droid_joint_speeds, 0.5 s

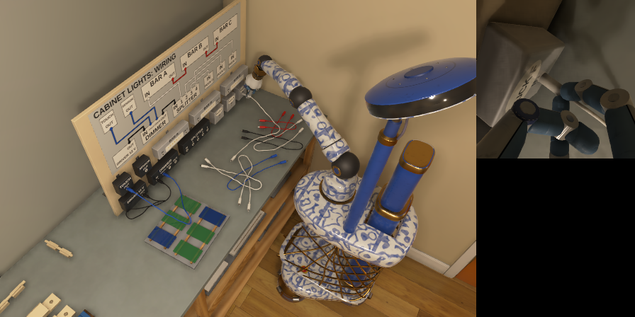R joints 20 60 -19 42 31 60 141, 721 -284 58, 40 1 -92, -92 0 -40, 20, tips 0 28 100, 7 10 144, -8 11 144. Torso joints 478. Base. Camera -131 1059 1360, 37 -54 -76, -83 -56 0

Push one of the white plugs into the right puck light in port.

[0.00, -0.02, 0.00, 0.03, 0.00, -0.01, -0.01, 0.78, 0.000, -0.001, 0.000, 0.045, 0.034, 0.017, -0.045, 0.033, 0.016, 0.000, 0.001, 0.000, 0.002]
